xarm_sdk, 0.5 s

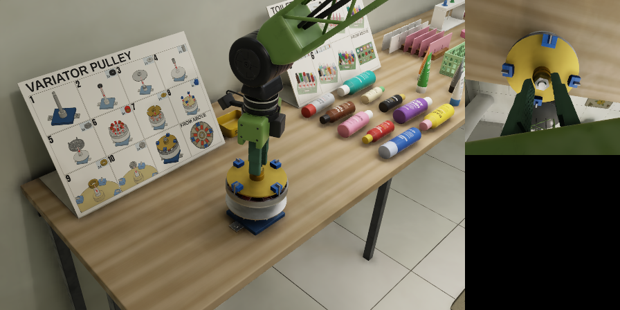R 914 11 924, 0 0 -100, 27 -96 0, 27. Base. Camera 486 640 1495, 50 -64 -58, -79 -62 0
arm.set_servo_cartesian([914.4, 11.3, 924.2, -179.9, -0.1, 15.7])
arm.set_gripper_position(223)
base.move(0.0, 0.0, 0.0)

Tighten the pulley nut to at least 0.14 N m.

arm.set_servo_cartesian([914.3, 11.5, 924.2, -179.9, -0.1, 60.2])
base.move(-0.1, 0.0, 0.0)
